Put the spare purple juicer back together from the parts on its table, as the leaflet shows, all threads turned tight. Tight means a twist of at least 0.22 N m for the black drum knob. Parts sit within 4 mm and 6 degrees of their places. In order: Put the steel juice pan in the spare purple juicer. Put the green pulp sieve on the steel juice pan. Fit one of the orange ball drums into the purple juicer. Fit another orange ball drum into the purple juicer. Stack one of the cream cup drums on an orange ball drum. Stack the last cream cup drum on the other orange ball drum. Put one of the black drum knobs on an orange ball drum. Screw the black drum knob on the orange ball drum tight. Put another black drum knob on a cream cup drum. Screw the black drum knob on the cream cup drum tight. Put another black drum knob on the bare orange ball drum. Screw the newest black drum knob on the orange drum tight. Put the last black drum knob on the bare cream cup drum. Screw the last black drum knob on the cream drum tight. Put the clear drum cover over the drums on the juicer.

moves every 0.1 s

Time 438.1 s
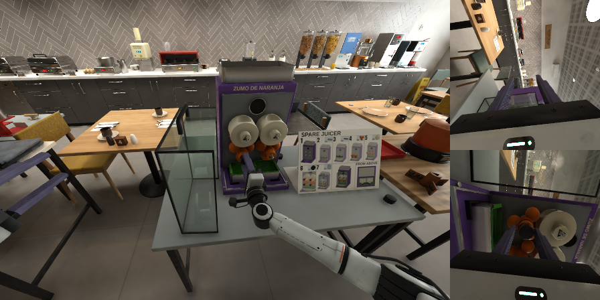C536 R521611384489500599493400499053e583595268 L385569329518498598498400499061e417614220 E504536

R500500500505500445500e507484514
R499500500506500445500
R500500501506500445500
R500500500506500445500e503482514
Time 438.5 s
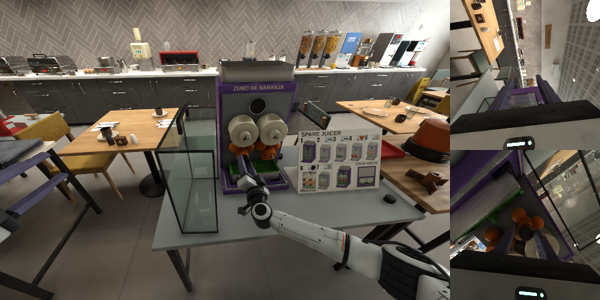C536 R521610384489500599421439491053e586588274 L385569329518499598498400499061e417614220 E504536

R500500500506500445500
R500500500506500445500
R500500500505500445500e500482513
R500499500506500445500
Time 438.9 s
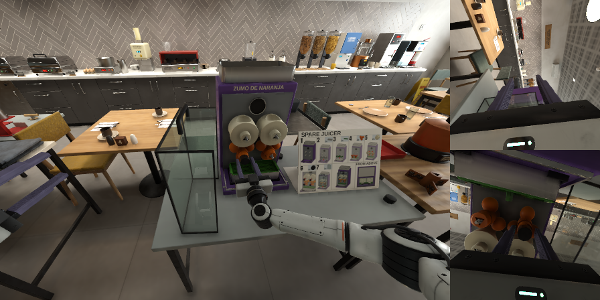C536 R521611384489500599401508489053e586580279 L385569329518498598498400499061e417614220 E504536

R499500500506500445500
R499501500506500445500e495482513
R500500501506500445500
R500500501506500445500
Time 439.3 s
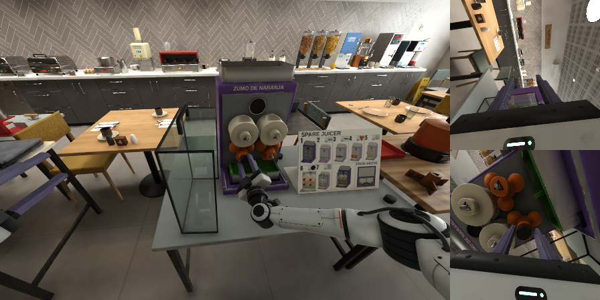C536 R521610385488500599449586494053e585572285 L385569329518499598498400499061e417614220 E504536

R499500500506501445500e491480512
R500500500506501448500
R500500500503500466500
hold
